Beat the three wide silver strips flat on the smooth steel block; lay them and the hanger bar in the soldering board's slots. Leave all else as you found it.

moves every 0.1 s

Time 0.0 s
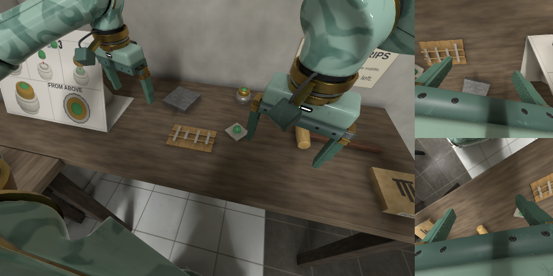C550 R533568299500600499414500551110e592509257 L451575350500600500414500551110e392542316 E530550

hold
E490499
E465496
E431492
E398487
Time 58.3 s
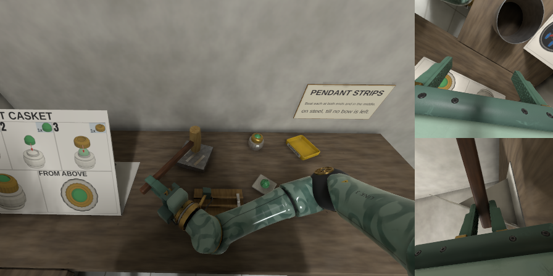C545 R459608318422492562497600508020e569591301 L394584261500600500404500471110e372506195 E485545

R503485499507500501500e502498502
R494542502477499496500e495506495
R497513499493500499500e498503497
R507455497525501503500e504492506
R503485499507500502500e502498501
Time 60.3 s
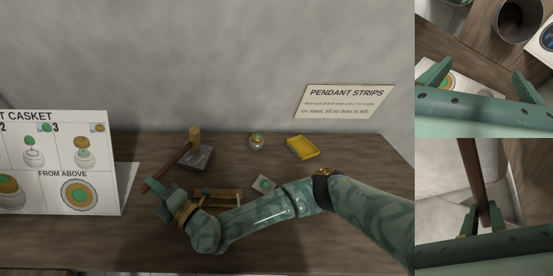C545 R457614318421500562498600498021e569591301 L394584261500600500404500471110e372506196 E485545

R508457497525501503500e504492506
R503485499506500501500e502497502
R494542501476499496500e495507495
R497513500493500500500e497504497
R507457497525501504500e503493506
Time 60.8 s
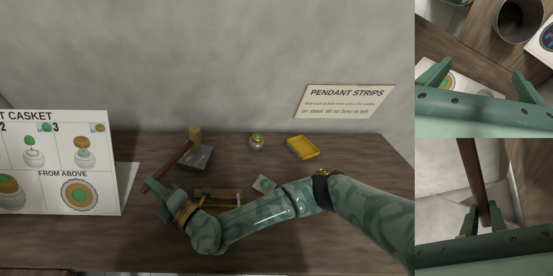C545 R458611318422497562498600502020e569591301 L394584261500600500404500471110e372506195 E485545

R503486499506500501500e501498501
R494543501476499495500e495507495
R497513500493500499500e497503497
R507457497525501504500e503493505
R503485499507500502500e501498501
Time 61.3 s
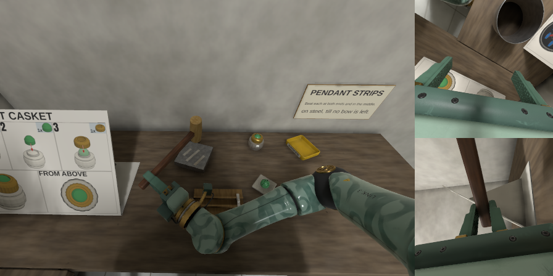C545 R459602318422484561495598519020e569590302 L394584261500600500404500471110e372506196 E485545

R496542499477499496500e497508494
R507514489493500499500e506506494
R525458477525501503500e518496499
R518486483506501501500e514501495
R500541495477499496500e501508492
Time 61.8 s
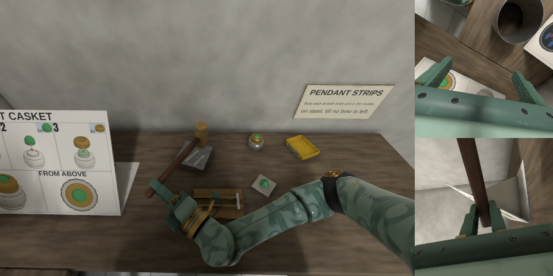C545 R463609312422494562497600506020e573591300 L393584261500600500404500471110e371506196 E485545

R497512499494500499500e499504498
R506456497526501504500e503492507
R504485499507500502500e502497502
R495540501477499496500e496506494
R498512500494500499500e498504497
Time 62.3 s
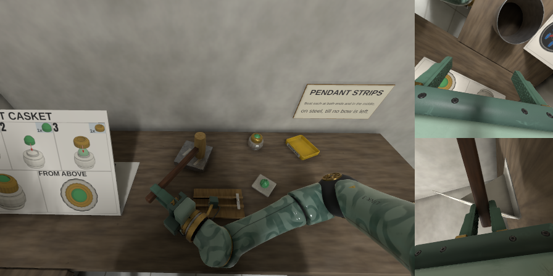C545 R462614312422500562498600497021e573593299 L393584261500600500404500471110e372506196 E485545

R506456497525501503500e503493506
R503486499507500501500e501498502
R494541501477500496500e495507495
R498514499493500499500e498504497
R506457497525501503500e503492506
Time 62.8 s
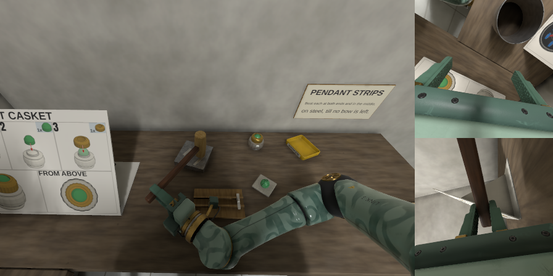C545 R463612312422497562498600502021e573593298 L394584261500600500404500471110e372506195 E485545

R503485499507500502500e502497502
R494541501476499496500e495507494
R497513499493500499500e498504497
R506457497525501503500e503492506
R503486499507500502500e502498502
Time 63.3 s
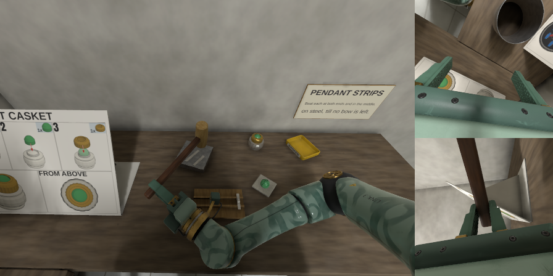C545 R464603311422485561495598518020e573592299 L394584261500600500404500471110e372506196 E485545

R494541501477499496500e496507495
R498512500494500499500e498504497
R507456497525501503500e503492506
R503486499507500502500e501497502
R494541501477499496500e495507494
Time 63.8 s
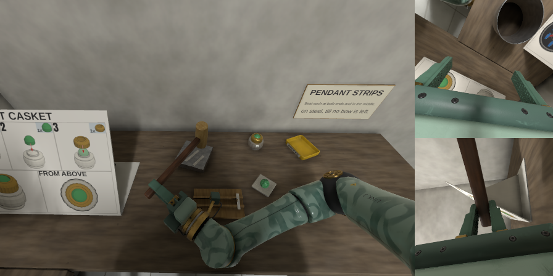C545 R463609312422493562496600506020e573591300 L393584261500600500404500471110e372506196 E485545

R497513500493500499500e498504497
R506457497525501503500e503493506
R503486499507500502500e501498502
R494541501477499496500e496507495
R498512499494500499500e498503497
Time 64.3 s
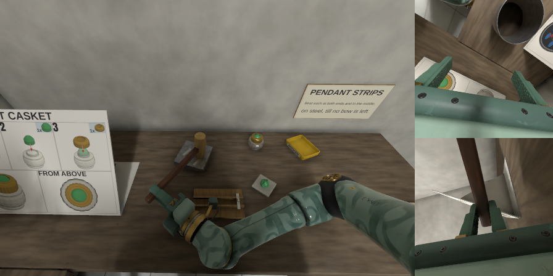C545 R462613312421500562498600497021e573593298 L394584261500600500404500471110e372506196 E485545

R507456497526501503500e503492506
R503485499507501502500e501498501
R494542501476499496500e495507494
R497513500493500499500e498503498
R510451500529501503500e506489509
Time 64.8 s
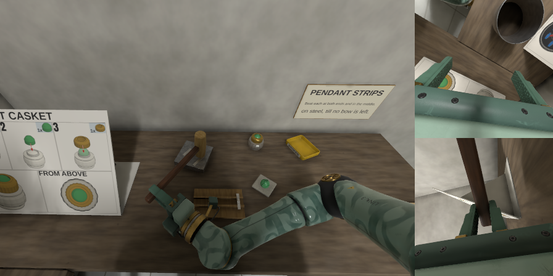C545 R463608311422492562497600508020e573593298 L394584261500600500404500471110e372506196 E485545

R519449514530503499500e514481513
R522486532513506490500e518478513
R522510544501508485500
R522514546499508484500
R522514546498508483500
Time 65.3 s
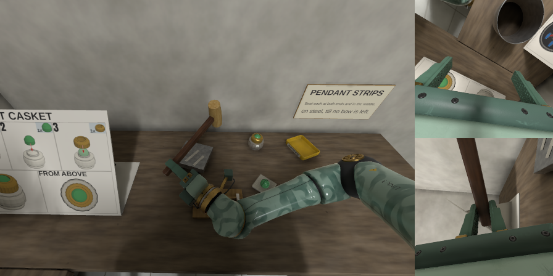C545 R474604330427497568518595524020e581583304 L394584261500600500404500471110e372506196 E485545

R523515545498508483500e511478510
R523515544499508483500e508478511
R522514542499508484500
R514508527499506489500
hold
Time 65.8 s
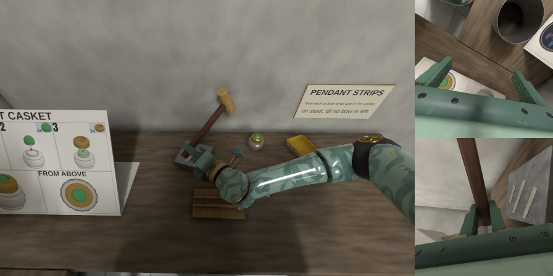C545 R484611348437516576543589516020e586573308 L394584261500600500404500471110e372506195 E485545

R501499500
hold
R498499497502499500500
R483494483503496506500
R467488468503494512500
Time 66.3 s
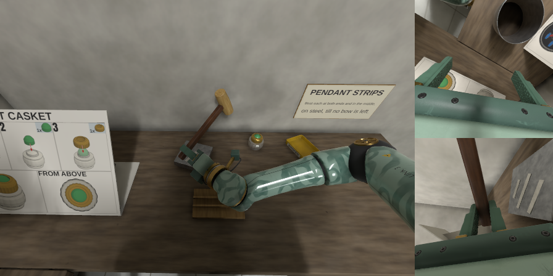C545 R479609344434511574537591520020e584574308 L393584261500600500404500471110e372506195 E485545

R459484459503492516500e474522495
R459483459503491516500e472520495
R459484459503491516500e470521494
R460485459503492516500e467522492
R459484458504492516500e464521490
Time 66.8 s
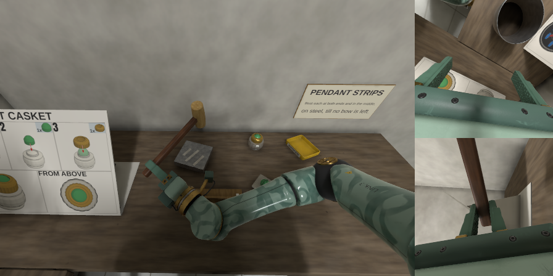C545 R458601323424487564505596527020e569586305 L394584261500600500404500471110e372506195 E485545

R461491461500492514500e465519487
R470531478479495505500e475519484
R482562495463498497500e487515486
R498517500491499498500e498503497
R508459497525500503500e504491508
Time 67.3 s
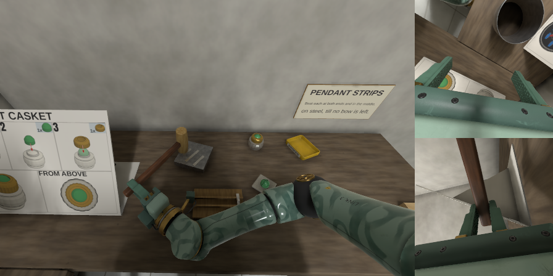C545 R447608315421492561496600509020e558594299 L394584261500600500404500471110e372506195 E485545

R503487500506500501500e502497503
R494540502476500496500e496507494
R498514500493500499500e498504497
R507458497525501503500e503493507
R503486500507500501500e502498502
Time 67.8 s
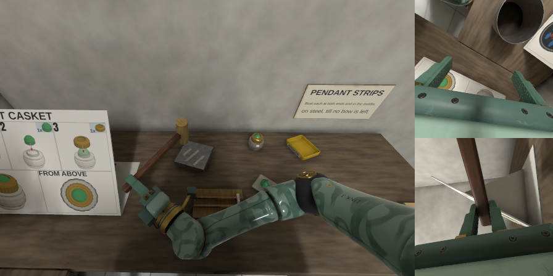C545 R448602315422484561495598519020e559593300 L394584261500600500404500471110e372506195 E485545

R494540503477499496500e496506494
R501514504493500499500e501502498
R512459503525501503500e509490509
R507487504506500501500e506495504
R497541505476500496500e498505495
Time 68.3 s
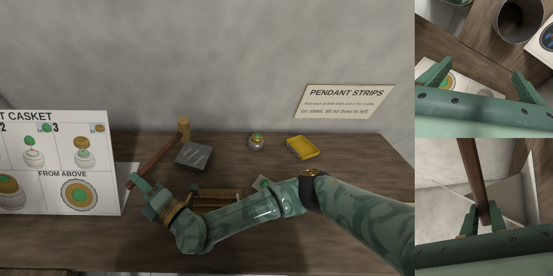C545 R449609318421493561496600507020e560592301 L393584261500600500404500471110e372506196 E485545

R501513504493500499500e502502499
R512458503525501504500e509490509
R507487505507500501500e506495504
R496541504476499496500e497505495
R498513500493500499500e499504497
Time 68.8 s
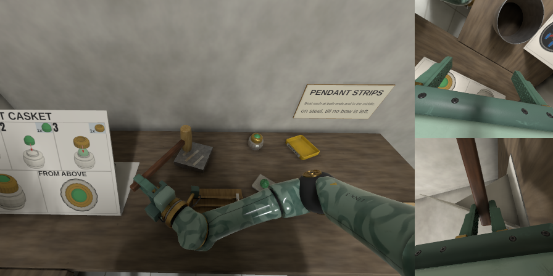C545 R450614320421500562498600498021e562592301 L393584261500600500404500471110e372506196 E485545

R506458496525501503500e503494506
R502487499507500501500e501498502
R496541501476499496500e497506494
R511513495493500499500e510504495
R529458487525501504500e524493503
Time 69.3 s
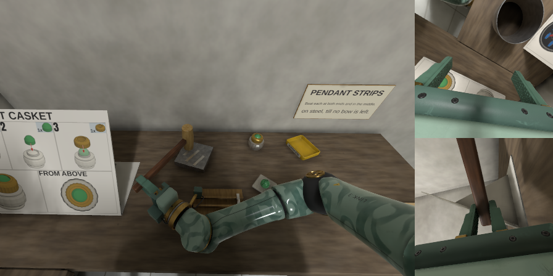C545 R454609318422493562497600508020e564593300 L394584261500600500404500471110e372506195 E485545

R522486491507501502500e518498499
R502539499477499497500e502506494
R497512500494500499500e499503498
R506451496529501504500e504491508
R510444495531501506500
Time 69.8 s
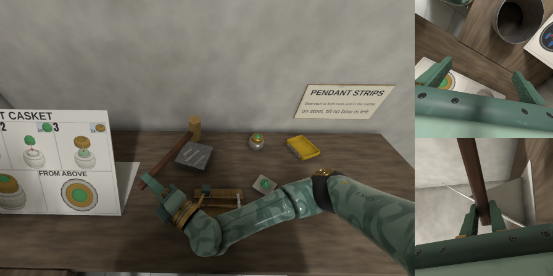C545 R458601316422481560494597524020e569591300 L394584261500600500404500471110e372506196 E485545

hold
R501495499
hold
R499505500497500499500
R493540503478499495500
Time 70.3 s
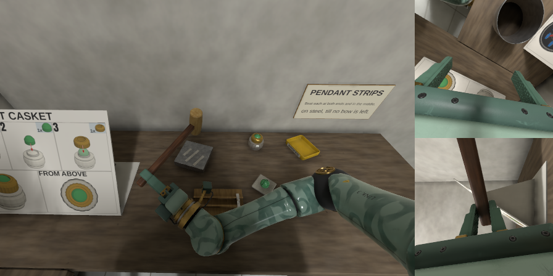C545 R458600316422480560493597523020e569591301 L393584261500600500404500471110e372506196 E485545

R488565503464499492500e492511491
R491517493492500497500e491506497
R496458484525501503500e492498503
R494486489506500502500e493503498
R490540497476499496500e493508492
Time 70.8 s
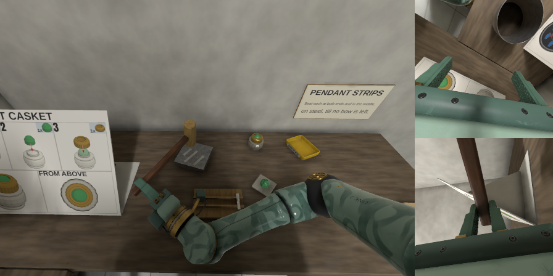C545 R454609313421493562496600506020e565593299 L393584261500600500404500471110e372506196 E485545

R498513499493500499500e498504497
R507458497525501504500e503492507
R503486499507500502500e501498502
R494539502477499496500e497506494
R498512500494500499500e499504497
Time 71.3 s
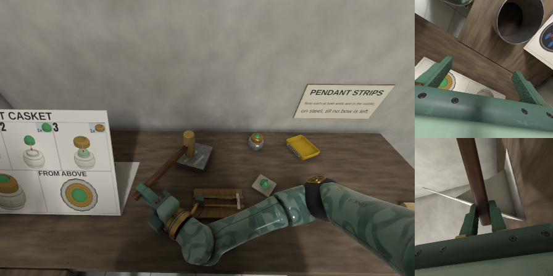C545 R453614313421500562498600498021e565595298 L394584261500600500404500471110e372506196 E485545

R507458497525501503500e503493507
R503486499507500501500e501498502
R493540501476499496500e495507493
R491513492493500499500e491507494
R495459484525501504500e490499502
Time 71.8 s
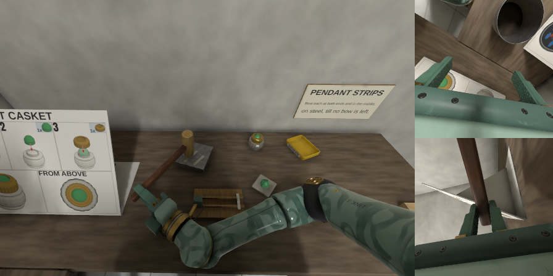C545 R452608311422492562497600508020e564595297 L394584261500600500404500471110e372506195 E485545

R494486489507500502500e492503497
R491540497477499496500e493508491
R498513499493500499500e498503496
R506459497525501503500e502493508
R502487499506500501500e501498502
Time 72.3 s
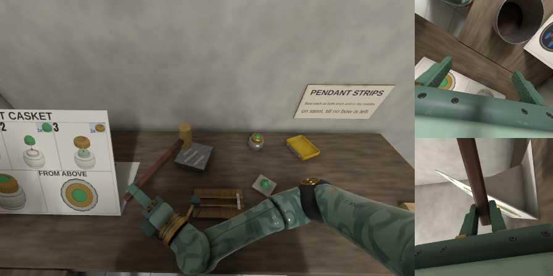C545 R451603309422484561495598519020e562596297 L394584261500600500404500471110e372506196 E485545

R494541502476500496500e497507493
R498512500493500499500e499503497
R510453499529501503500e506489511
R525452515530503499500e519481518
R533487535512506490500e530478517
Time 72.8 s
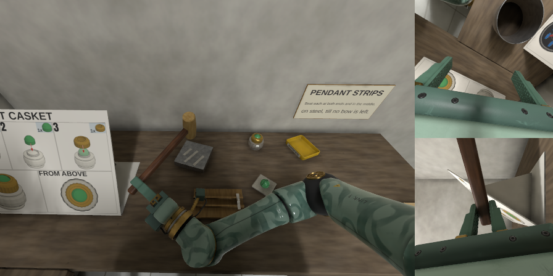C545 R456600313423482561500596527020e564593300 L394584261500600500404500471110e372506196 E485545

R537510547501508485500e535477514
R537513549499508484500e533476512
R538514548498508483500e530475511
R538514548498509483500e527474510
R539514548499509483500e523475508
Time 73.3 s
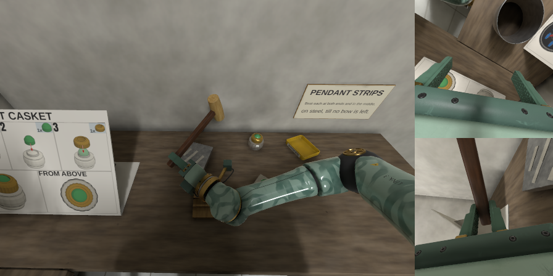C545 R476608339431507572530593521020e581580306 L393584261500600500404500471110e372506195 E485545

R536513544499508484500e519477507
R524507528500505489500
R509502511
R501499501501501499500
hold
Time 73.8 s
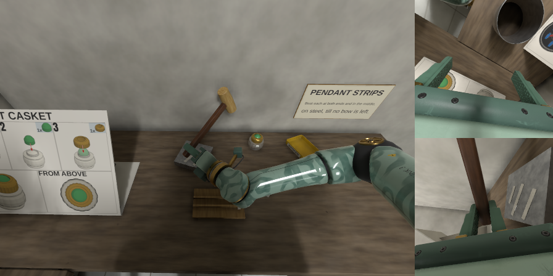C545 R484611349437516576543589517020e586574308 L394584261500600500404500471110e372506196 E485545

R500499499
R502499498501499499500
R512499492499496497500
R525498485497491494500
R540498477494485491500
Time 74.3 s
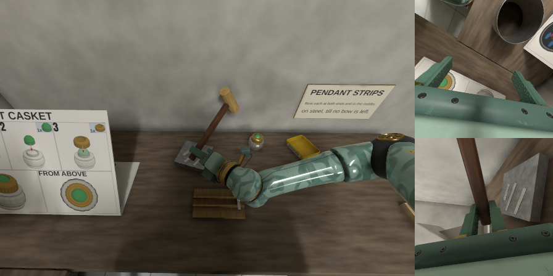C545 R491611344431522569546587518020e593570307 L394584261500600500404500471110e372506195 E485545

R551497472493481490500
R557497468492480489500
R557497468492480489500
R555498470493481489500
R553499474494482488500
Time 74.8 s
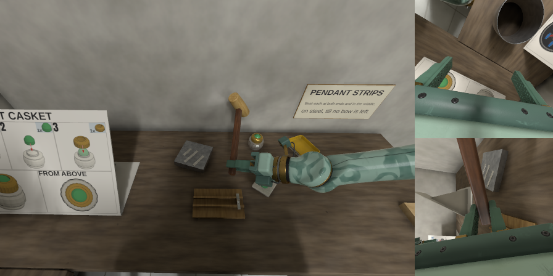C545 R519610329419545537555580523020e620549290 L393584261500600500404500471110e372506196 E485545

R551499477496483488500
R550498479497483489500e523484459
R554501479498482487500e523503451
R562505479498482484500e520510452
R566503480499480484500e514507459
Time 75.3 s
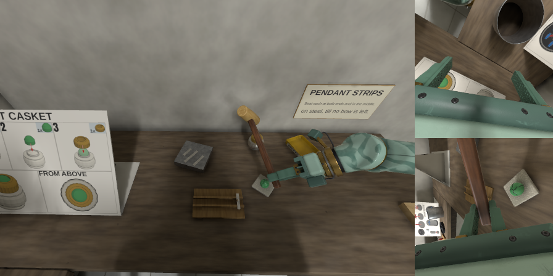C545 R547610318424565507562569537020e632543268 L393584261500600500404500471110e372507196 E485545

R568502481500479484500e510502468
R569503484501479483500e506500475
R570503487503479484500e504500480
R570503489505479484500
R570504491506478485500
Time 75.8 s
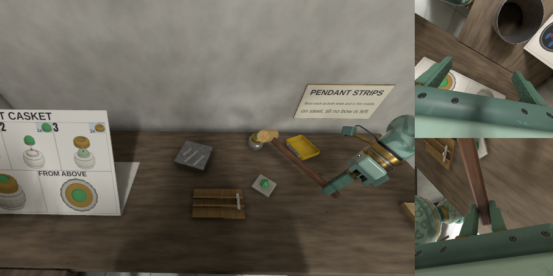C545 R582611310448584485559549564020e635543255 L393584261500600500404500471110e372506196 E485545

R569504494507478485500
R570504497509478486500e501496490
R570504499510479487500e501497489
R570505501511479488500e501497490
R569506504512479489500e501498491
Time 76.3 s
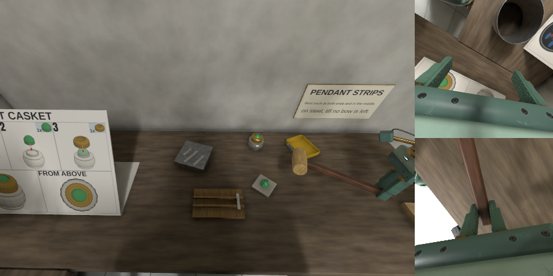C545 R618614309475595484536525590020e636541249 L393584261500600500404500471110e372506195 E485545

R568506507513479490500e501500492
R568506511514479491500
R565507517514479492500
R556510526512482493500
R535513541508489496500
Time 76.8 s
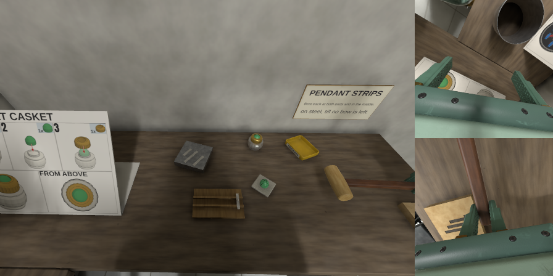C545 R649619318492600499504501600020e636541250 L393585261500600500404500471110e371507196 E485545

R515516548
R504523537
R501527519
R500524506501499500500
R500517502
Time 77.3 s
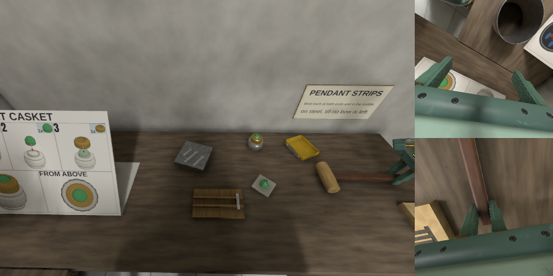C545 R651630331493600501503499600020e632543270 L393585261500600500404500471110e371507196 E485545

R500508500
R500504500499500499524
hold
hold
R501500500
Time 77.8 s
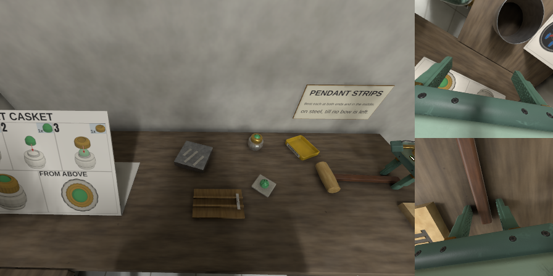C545 R651633331492600500502500600044e631543272 L393585261500600500404500471110e371507196 E485545

hold
hold
R499487499
R496474499500501500475
R483469497500506500500
R467471495500512499500e508499471
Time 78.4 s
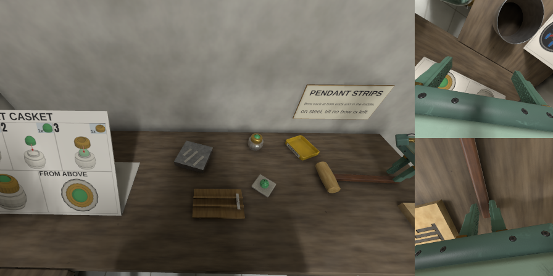C545 R648625331493600500505500600019e633542266 L393585261500600500404500471110e371507196 E485545

R453474493500517499500e507501471
R445476492500519499500e506502477
R440479490499521500500
R439482490499521500500
R437485490499522500500
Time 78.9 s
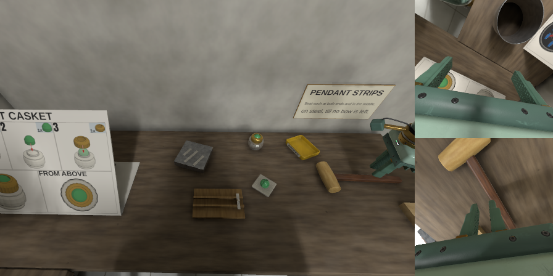C545 R621612327495600503538499592019e635541255 L393584261500600500404500471110e372506196 E485545

R437488490499522500500
R436491490499522500500
R435494490499522500500
R435498490499522500500
R436501490499522501500
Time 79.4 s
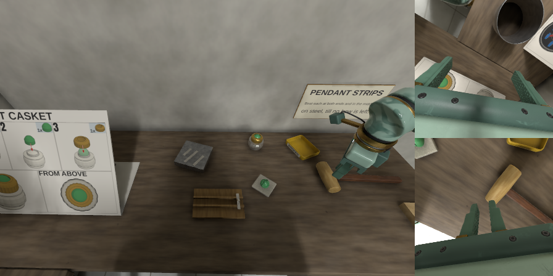C545 R588608322498600503571499570019e633540264 L393584261500600500404500471110e372506196 E485545

R436504490499522501500
R435507490498522501500e478498551
R436511490498522500500
R437513490499522500500
R438516489499522501500
